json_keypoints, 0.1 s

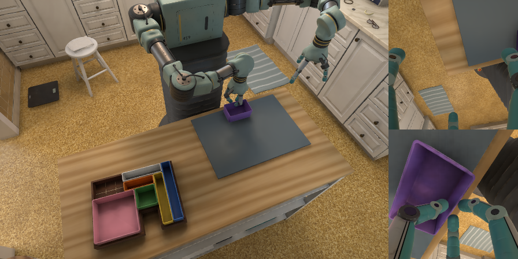R 347 121 61, 0 0 -100, -100 2 0, 18, tips 0 -17 147, 14 9 147, -15 9 147. L 424 401 224, 0 0 -100, 26 -97 0, 142, tips 0 82 147, 71 -41 147, -71 -41 147. Base. Camera 997 -315 945, -53 18 -83, 33 94 -1
{"right": {"points": [347.4, 121.5, 180.9, 365.9, 120.8, 60.8, 327.9, 121.4, 61.0], "thumb": [0.0, -16.9, 147.0], "index": [14.5, 8.8, 146.5], "middle": [-14.9, 8.5, 146.7]}, "left": {"points": [423.8, 400.4, 343.6, 445.1, 322.3, 223.6, 403.2, 478.8, 223.6], "thumb": [0.0, 82.0, 146.6], "index": [71.1, -41.0, 146.5], "middle": [-71.1, -41.0, 146.5]}, "base": [0.0, 0.0, 0.000]}

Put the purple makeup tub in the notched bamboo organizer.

{"right": {"points": [346.5, 121.2, 177.6, 365.0, 120.6, 57.5, 327.3, 121.3, 57.6], "index": [14.8, 8.9, 146.6], "middle": [-14.8, 8.4, 146.8]}, "left": {"points": [423.8, 400.2, 343.7, 445.1, 322.2, 223.6, 403.1, 478.8, 223.8]}}
